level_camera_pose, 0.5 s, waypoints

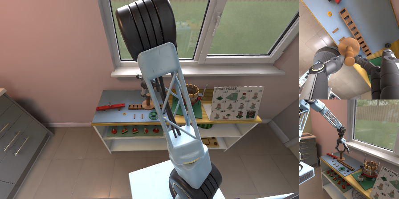R -11 661 677, 0 100 0, 59 0 81, 25, tips 0 -24 175, 30 105 172, 0 24 177, -30 95 176. Camera 919, 0 72 69, 100 0 0
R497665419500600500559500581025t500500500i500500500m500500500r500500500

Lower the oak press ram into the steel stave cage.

R545653429500600500557500582010t500522491i500504497m500466484
